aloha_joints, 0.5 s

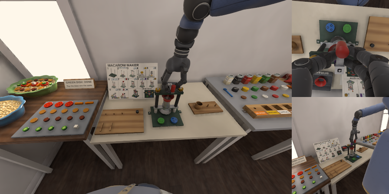R joints 134 31 -113 124 -67 32 82, 593 -73 262, 0 5 -100, -19 98 5, 12, tips 0 -18 176, 15 17 178, -15 17 178. Torso joints 546. Head 8 42. Camera 138 7 589, 74 11 -67, 14 -99 0
[2.343, 0.534, -1.964, 2.159, -1.170, 0.555, 1.432, 0.08, 0.000, -0.018, 0.176, 0.015, 0.017, 0.178, -0.015, 0.017, 0.178, 0.546, 0.139, 0.730]

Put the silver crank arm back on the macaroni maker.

[2.329, 0.534, -1.965, 2.165, -1.166, 0.538, 1.438, 0.00, 0.000, 0.004, 0.167, 0.015, -0.002, 0.170, -0.015, -0.002, 0.170, 0.546, 0.138, 0.730]
